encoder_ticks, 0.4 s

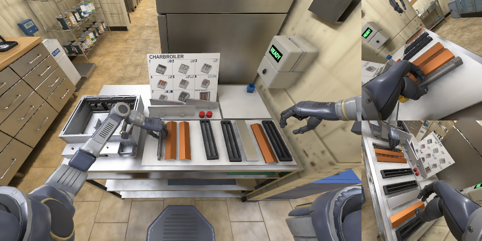R joints 84 58 -48 98 84 -102 -38, 395 -402 237, 0 0 -100, 77 64 0, 26, tips 15 27 125, 24 68 126, 6 67 126, -10 40 66, -21 39 60. L joints 43 43 -67 70 87 -77 -79, 484 106 26, -1 -21 -98, 0 98 -21, 16, tips 15 -31 124, 23 -63 125, 7 -63 125, -10 -40 61, -21 -40 55. Torso joints 673. Base. Head 0 52. Camera 108 -1 648, 61 0 -79, 0 -100 0
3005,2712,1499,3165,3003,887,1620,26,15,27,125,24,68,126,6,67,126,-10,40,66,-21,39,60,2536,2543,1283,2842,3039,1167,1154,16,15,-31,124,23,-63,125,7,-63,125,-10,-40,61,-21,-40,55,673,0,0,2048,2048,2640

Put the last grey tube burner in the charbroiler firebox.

3005,2712,1499,3165,3003,887,1620,26,15,26,124,24,67,125,6,67,126,-10,40,65,-21,39,60,2537,2544,1285,2846,3039,1165,1158,2,17,-51,117,22,-53,123,6,-53,122,-10,-41,57,-21,-40,53,673,0,0,2048,2047,2639
